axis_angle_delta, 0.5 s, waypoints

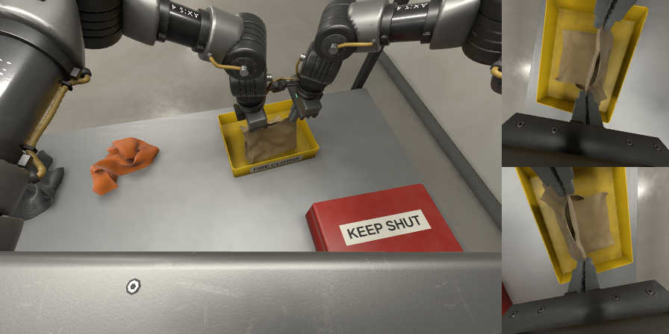R 581 -127 147, 15 12 -98, 95 27 17, 3. L 546 -11 147, 20 -7 -98, -95 -27 -17, 2. Base. Head 0 61. Camera 116 0 674, 48 0 -87, 0 -100 0

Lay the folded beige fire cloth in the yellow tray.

right position: 7.5 2.1 -6.1; rotation: 0.04 -1.00 0.03 1.4; gripper: 0.0
left position: 7.6 2.3 -6.1; rotation: -0.76 -0.62 -0.19 3.5; gripper: 0.0
base: 0.0 0.0 0.0
